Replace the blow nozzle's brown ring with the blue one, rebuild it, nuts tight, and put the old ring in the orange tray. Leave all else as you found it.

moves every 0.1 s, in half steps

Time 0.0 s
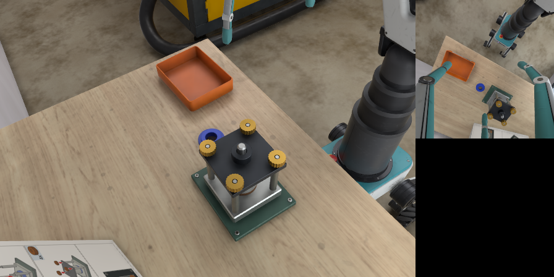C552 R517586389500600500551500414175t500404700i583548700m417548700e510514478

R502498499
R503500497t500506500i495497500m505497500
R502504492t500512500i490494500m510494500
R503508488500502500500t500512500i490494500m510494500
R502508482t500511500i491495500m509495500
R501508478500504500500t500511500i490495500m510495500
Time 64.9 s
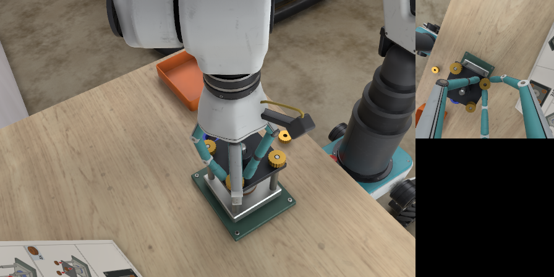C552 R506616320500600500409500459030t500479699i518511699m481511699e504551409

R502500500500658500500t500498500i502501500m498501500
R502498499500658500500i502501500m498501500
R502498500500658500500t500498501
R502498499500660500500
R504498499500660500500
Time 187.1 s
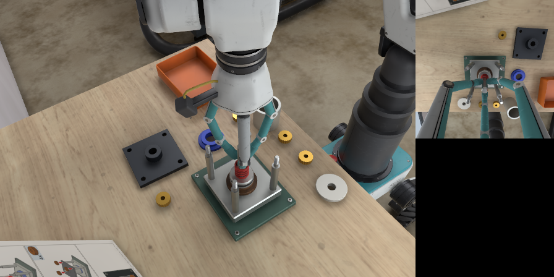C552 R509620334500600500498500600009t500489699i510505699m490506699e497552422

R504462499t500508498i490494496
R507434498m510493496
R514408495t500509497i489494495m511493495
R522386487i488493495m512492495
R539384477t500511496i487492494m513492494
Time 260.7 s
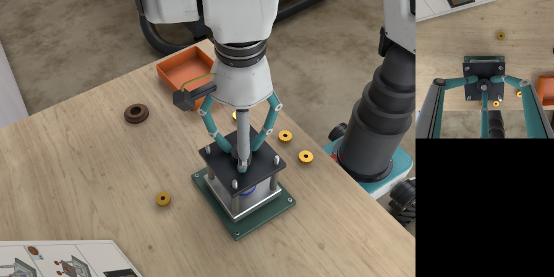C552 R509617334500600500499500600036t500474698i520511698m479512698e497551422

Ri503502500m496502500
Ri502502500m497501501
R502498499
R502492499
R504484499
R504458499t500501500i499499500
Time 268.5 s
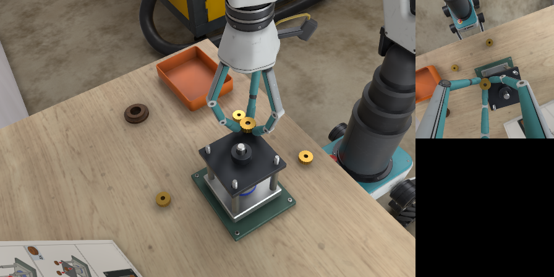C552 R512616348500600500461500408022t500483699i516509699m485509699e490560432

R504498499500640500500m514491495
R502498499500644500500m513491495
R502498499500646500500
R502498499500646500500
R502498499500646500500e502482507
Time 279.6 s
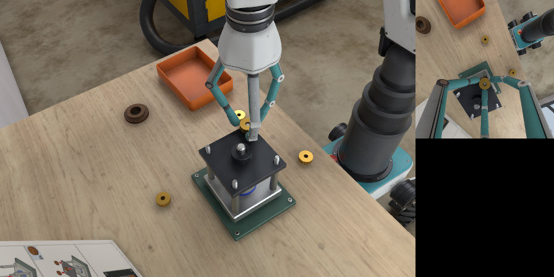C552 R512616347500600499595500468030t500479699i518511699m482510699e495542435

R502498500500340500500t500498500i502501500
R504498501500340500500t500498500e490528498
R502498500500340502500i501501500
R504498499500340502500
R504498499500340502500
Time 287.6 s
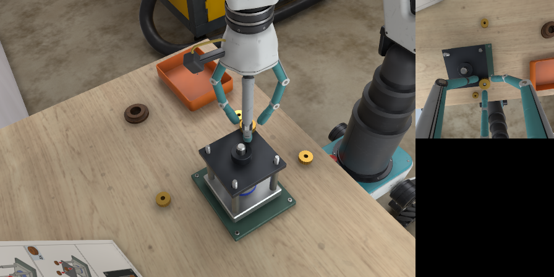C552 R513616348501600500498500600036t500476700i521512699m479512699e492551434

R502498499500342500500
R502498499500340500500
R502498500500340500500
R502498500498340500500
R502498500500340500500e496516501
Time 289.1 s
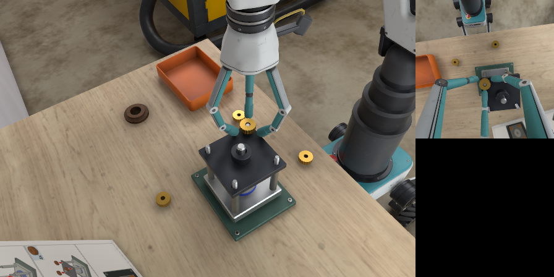C552 R512616348500600500491500400036t500476700i521512699m479512699e490561432

R502498499
hold
hold
R504498499500504500500t500505500i496498500m504498500
R502498499500510500500
R502498499500524500500t500505500i496498500m504498500
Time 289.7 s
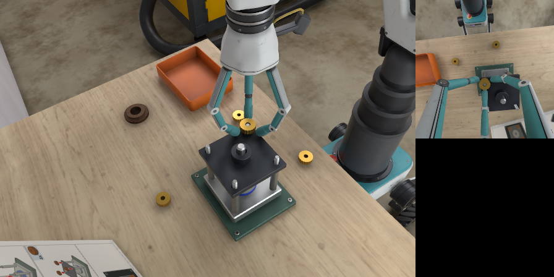C552 R512616347500600500491500400029t500479700i518510699m482511699e490561432

R502498500500542502500t500505500i496498500m504498500
R504498501500574502500i496498500m504498500
R504498501500606500500t500506498i493496498m507496498
R502498499500628500500t500511495i485492494m514490494
R502498499500638500500t500516494i479488491m520486491
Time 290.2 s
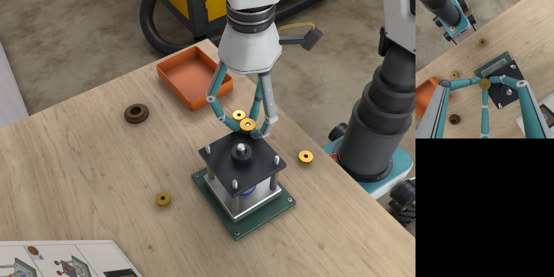C552 R512616348500600500441500419023t500483699i516509699m485510699e490560432

R502498499500642500500m519487492e501486502
R504498499500644500500i480490492
R502498499500646500500
R502496499500646500500
R502496500500646500500
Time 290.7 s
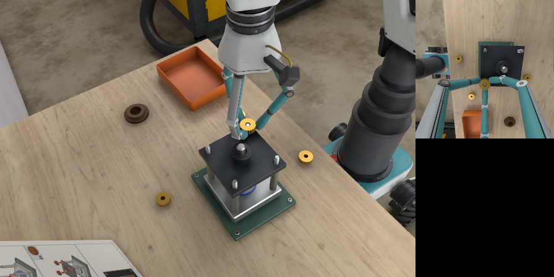C552 R512616347500600500400500507022t500483699i515509699m485509699e491557432

R502498500500644500500e503482505
R502498500500644500500
R504496501500646500500
R504498501500646500500
R502498499500646500500
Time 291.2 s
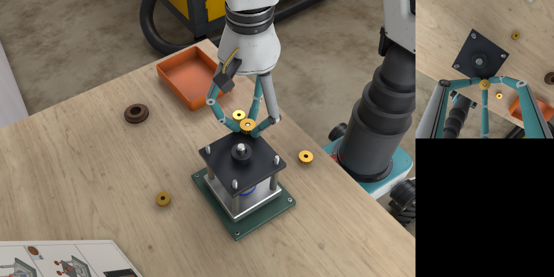C552 R512616347500600500453500588022t500483699i515508699m485509699e491554433

R504498499500644500500
R504496501502644500500
R504496501502644500500e506478501
R504496499500644500500
R504498501500646500500
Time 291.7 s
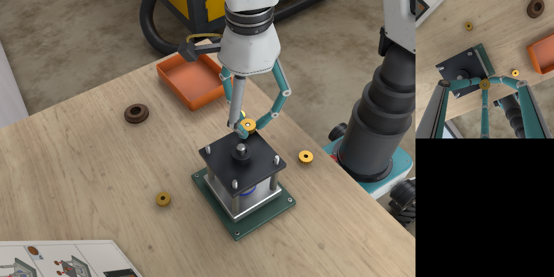C552 R512616347500600500550500587022t500483699i515508699m485509699e492550434

R504498501500646500500
R502498499500646500500
R504496499502644500500e507474504
R504496499500644500500
R504498501500644500500
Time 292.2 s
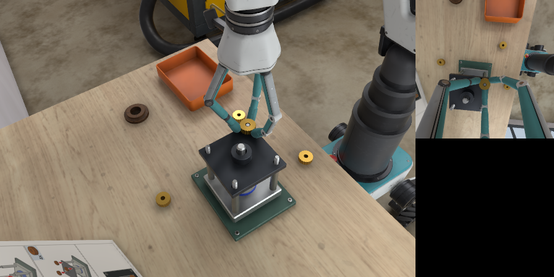C552 R512617347500600500600500503022t500483699i515508699m485509699e494545435

R504496501500646500500
R502496499500646500500
R504496499502646500500
R502496499500638500500e515468500
R504498499500600500500
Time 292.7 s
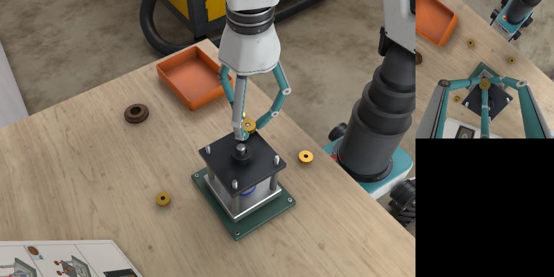C552 R512617348500600500556500417022t500483699i515509699m485509699e496540435

hold
R502496499500522500500
hold
hold
hold
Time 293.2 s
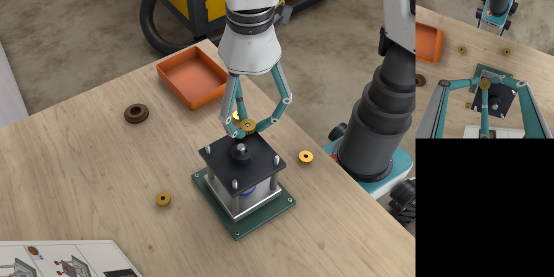C552 R512617347500600500534500406022t500483699i515509699m485509699e497537435

R504496499500494500500t500507498i490495497m510494497
R504496499500482500500t500499500i499500500m500500501
R504498501500442500500i501500500m499501500
R502498500500402500500t500499500i502501500m499501500
R502498500500370500500t500499500i502501500m499502499
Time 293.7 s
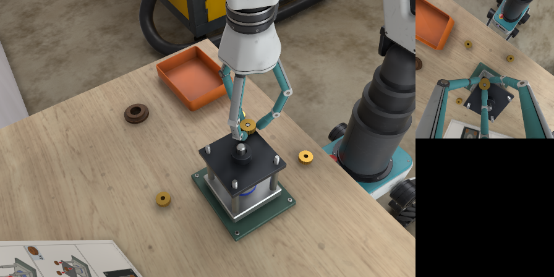C552 R513616348500600500565500424027t500480699i517510699m482510700e496539435

R502498499500356500500t500498500i503501500m499502500
R502498499500350502500t500496500i503501500m498502500
R502498499500350502500t500497500i503501500m497501500
R502498500500348500500t500498500i502501500
R502500500500348500500t500499500
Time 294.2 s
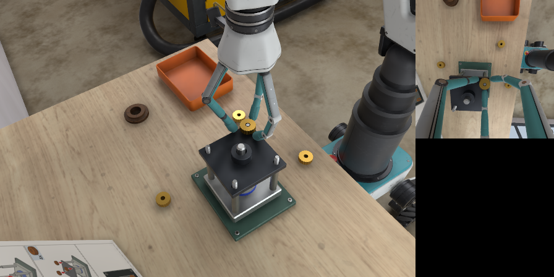C552 R512616347501600500598500518034t500477699i520512699m480512699e494546435

R504498501500348500500e493522496
R504498499500348502500
R504496499500348502500
R504500499500348500500
R502500499500348500500
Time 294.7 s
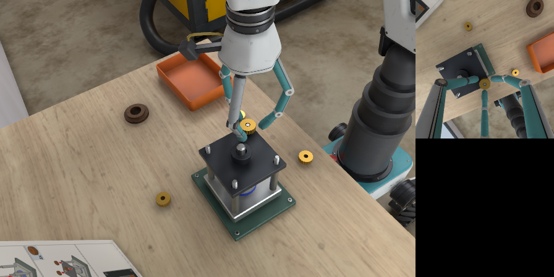C552 R512617347500600500532500595035t500476699i521512699m479512699e492550434

R502498500500348500500m499501500
R502498500500348500500
R502498499500348500500
R502498499500348500500e497516497
R502498499500348500500
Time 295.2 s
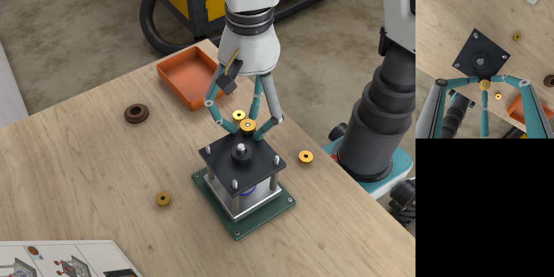C552 R512617347500600500433500574036t500476699i521512699m478513699e491555433

R504496501500348500500
R504498501500348500500
R504498499500348500500
R502498499500348500500
R502498499500348500500
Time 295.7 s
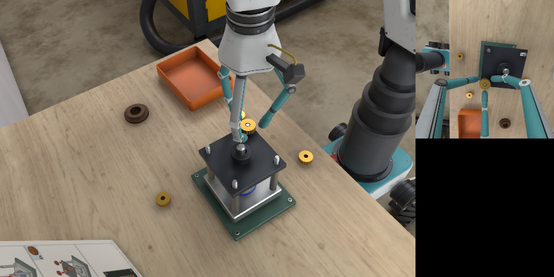C552 R512616348500600500403500477036t500476699i521512699m478513699e491558432

R502498499500350500500
R502500499500350500500e498512500
R504498499500356500500
R504498501500394500500
R504498501
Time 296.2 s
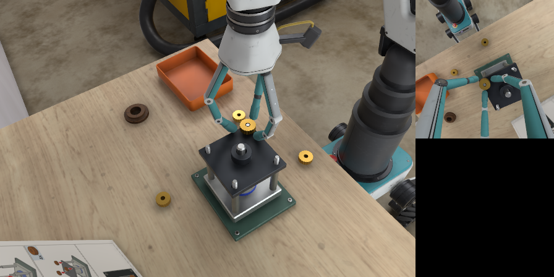C552 R512616347500600500460500408036t500476699i521512699m478513699e490561432

hold
hold
hold
hold
R502498499500504500500t500504500i496498500m504497500
R502498499500510500500
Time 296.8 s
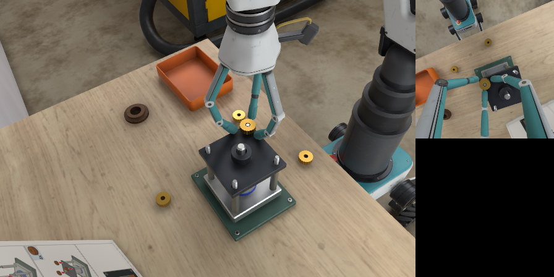C552 R512616348500600500465500406032t500478699i519511699m480511699e490561432

R502498499500522500500t500504500i496498500m504498500
R502498499500540500500t500504500i496498500m504498500
R502498500500572500500t500504500i496498500m504498500
R502498500500602500500t500499500i499500500m501500500
R504498501500624500500t500505498i492496497m507495497
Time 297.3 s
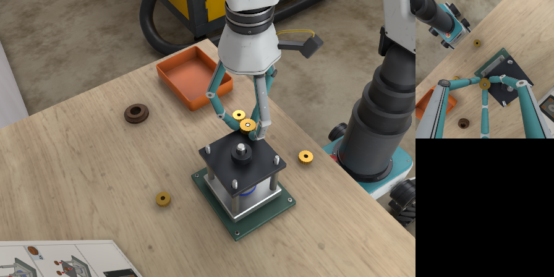C552 R512617348500600500429500430026t500481699i517509700m484510700e490560432

R504498499500632500500t500511496i483492494m514490494
R504498499500636500500i484492494m514491494e501486502
R502496499502638500500m513491495
R502496499502638500500m514491495
R502496499500638500500
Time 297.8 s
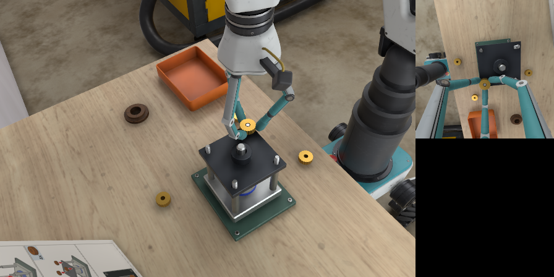C552 R512617347500600501402500518022t500482698i516508699m485510699e491558432

R504496501500638502500i484492494
R504496501500638502500t500511497m515490494
R504496499500638500500e503482505
R502496499500638500500i483492494m515490494
R502496500500638500500m516490494
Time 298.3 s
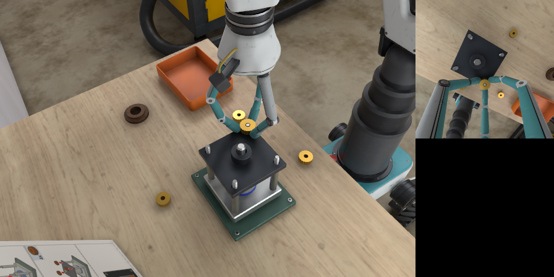C552 R512617347500600500459500591022t500482698i516508699m485510699e491554433

R502496500500632500500t500512496i482492493
R504496501500610500500m517489493
R504496499500582500500t500513496i481491493
R504496499500562500500
R502496499500552500500i480491493m517488493
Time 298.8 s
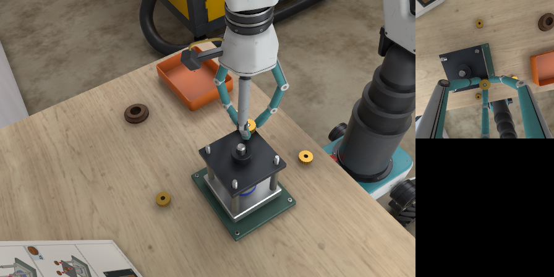C552 R512617347501600500524500597022t500483698i516508699m486510699e492552434

R502496500502550500500i480491492m518488492
R504496501502548500500t500514495i479491492
R504496499500548500500m519488492
R504496499500548500500
R504496501500548500500
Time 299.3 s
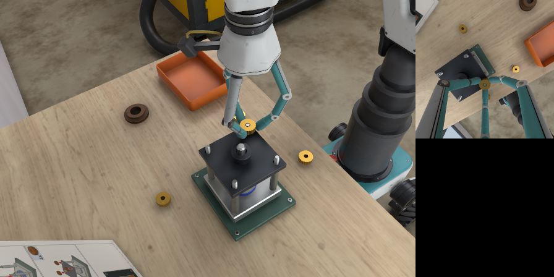C552 R512617347501600500555500583022t500483698i515508699m486510699e492551434

R504496501500548500500e503486505
R504496501500548500500
R504496501500548502500
R504496499500548502500
R502496499500548500500
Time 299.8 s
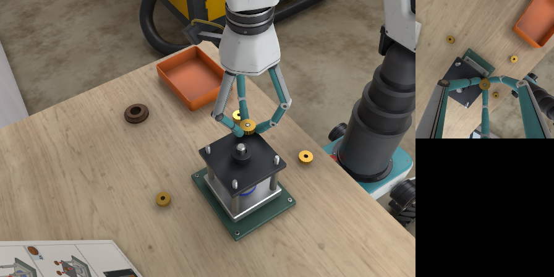C552 R512617347500600500580500560022t500483698i516507699m486510699e493548435

R502496499500548500500
R502496500500548500500i478492492m517486493
R504496501500548500500
R504496499500546500500i476495492m516482492
R504496499500538500500
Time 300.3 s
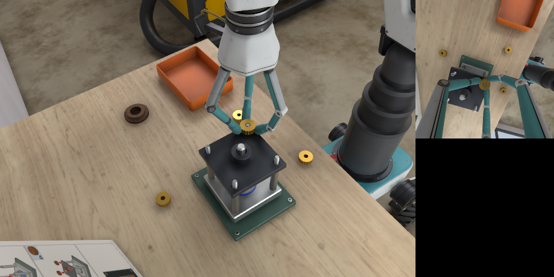C552 R512617348500600500595500531022t500483698i517504699m488513699e493547435

R504496499500528500500i476499492m514479492
R504496499500520500500i475500492
R504496499500518500500
R502496499500518500500
R502496499500516500500
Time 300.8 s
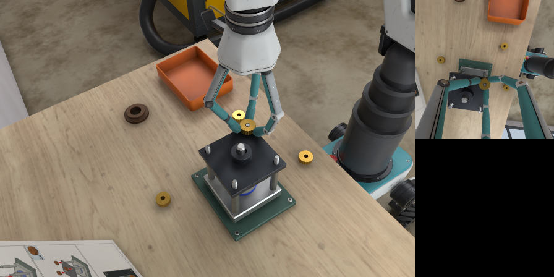C552 R512617348500600499599500517022t500483698i516506699m487511699e493546435

R504498499500496500500t500514496i475499492m514479492
hold
hold
hold
hold
Rt500508498i487498496m508489496
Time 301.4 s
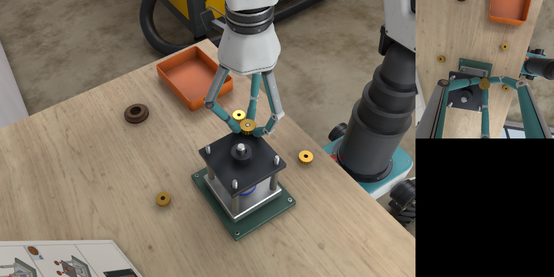C552 R512617348501600499598500521022t500482698i515508699m486510699e493547435

R502496499501500502500t500501500i499499500m501499500
R502492499t500499500i501500500m499501500
R502482499501498502500t500499500i501501500
R502460500500482500500t500498500i501501500m498500500
R503438503500462500500t500497500i501501500m498501500
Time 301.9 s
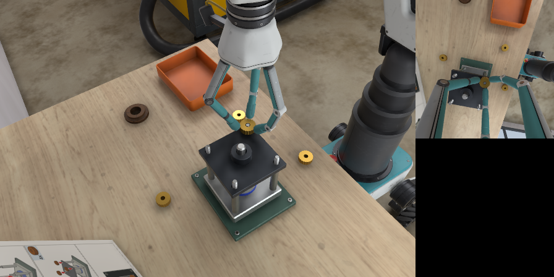C552 R512613347500600500597500526027t500480699i517509700m484511699e494545434

R502438515500440500500t500495500i505504500m494502500
R501454529500426500500
R498488551500414500500
R495518569500406500500t500499501m498500500
R495542577500398500500t500499501
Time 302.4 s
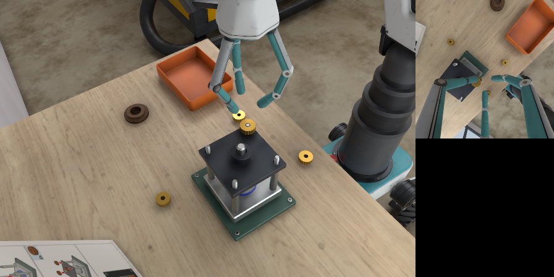C552 R512609356500600499568501573038t500475699i522512700m478513699e492545441

R497556580500394500500
R497564576500392500500e474552572
R498570572500392500500e478552571
R498576565502394500500
R499578562500396500500
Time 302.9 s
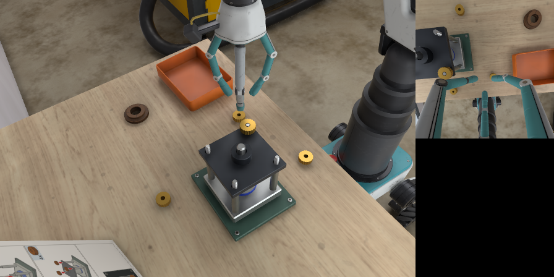C552 R510623371500600499500501600038t500474700i522512700m478513699e487556455

R499580553500402500500
R499576543500408500500
R501562527500416500500
R502544515502426500500
R502524507502450500500
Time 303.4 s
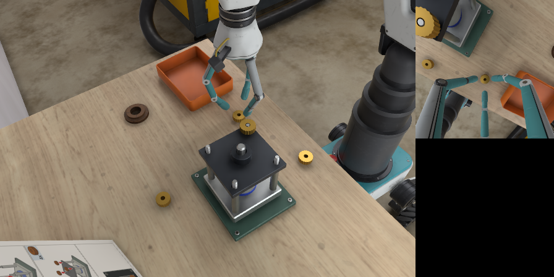C552 R510636378500600500443501582038t500474700i522512700m478513699e485566463

hold
R502502499500490500500
hold
R502498499
hold
R502510500
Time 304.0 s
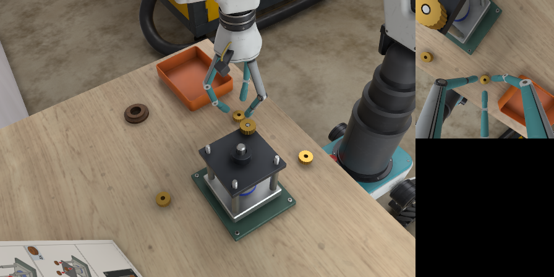C552 R510637378501600500437501578038t500474700i522512700m478513699e485567463

R502528499e499510504
R502542499
R502540499
R504528499
hold
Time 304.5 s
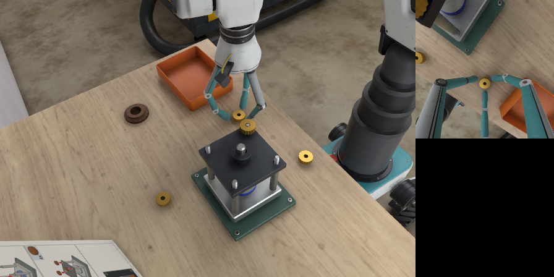C552 R510644378501600500437500578038t500474700i522512700m478513699e485569463

R502504499
hold
hold
R502498500
Rt500503500i497499500m502499500
Rt500509500i492496500m507496500
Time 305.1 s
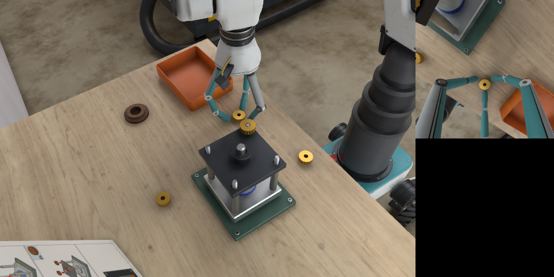C552 R510645378501600500437501578036t500476700i521512700m479512699e485570463

Rt500502500i498499500m501499500
Rt500506498i493496498m507496498
Rt500512496i486492495m514492495
Rt500517495i480488493m521488493
R502496499500498502500t500513497i484491495m516491495
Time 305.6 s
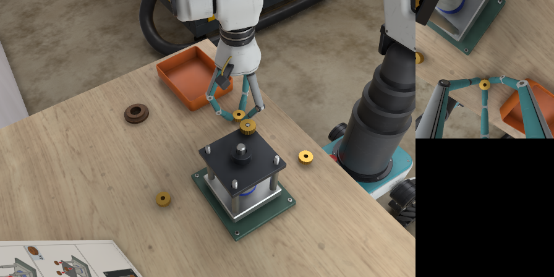C552 R510645378501600500437501578022t500483698i515509699m485509698e485570463

R502480499500492502500
R503458497500480502500t500512496i484490494
R503426486500464500500m516490494
R501400471500446500500
R500386452500430500500t500512496i483489493m517490493
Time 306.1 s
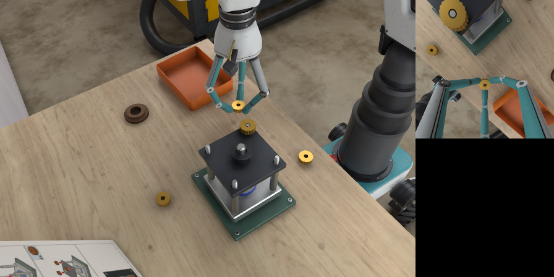C552 R510633376500600499422500562022t500483698i515509699m485509699e485566462

R500384436500420500500t500513496i482489493m518489493
R499390421500412500500
R498398409500406500500e519456410
R497406398500402500500e524458403
R496418392500400500500
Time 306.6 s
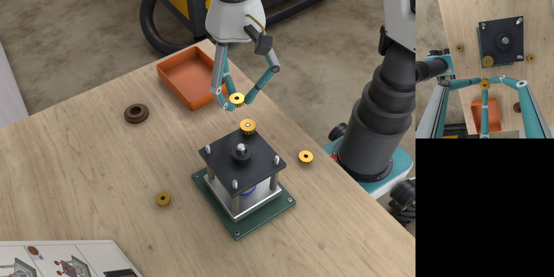C552 R508612359501600500400501504022t500483698i515509699m485509699e488556446

R496426384500400502500
R495440379500398502500
R495454373498400501500
R493470370498404501500
R495496379498408501500
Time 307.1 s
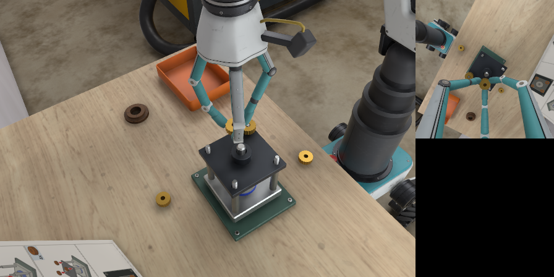C552 R506602333501600500421501439022t500483698i515509699m485509699e497551422

R496520392500414502500
R497546421500422502500
R498556450500432502500i482488492m519490493
R500544475498454501500
hold
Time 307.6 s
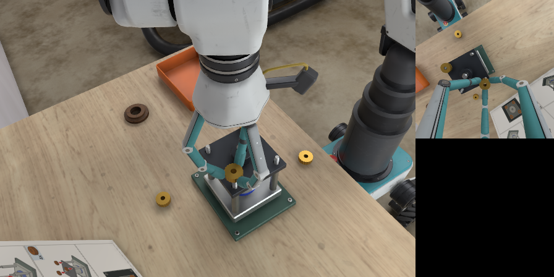C552 R505610320501600500457501410022t500483698i515509699m485509699e504555408

hold
hold
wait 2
R504502501500496500500
R504504501500492500500i481490492m518489493
R504508499500488500500
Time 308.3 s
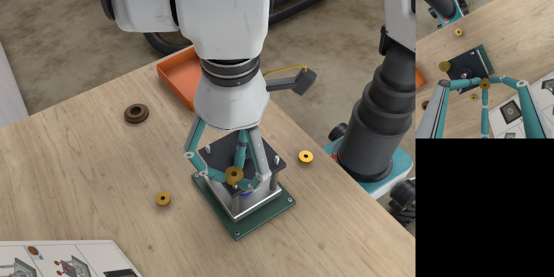C552 R506611320500600500461500408022t500483698i515509699m485509699e504556408

R502510499500486500500
R504512499500486500500
R504512501500486500500
R502512500500488500500
R502512500
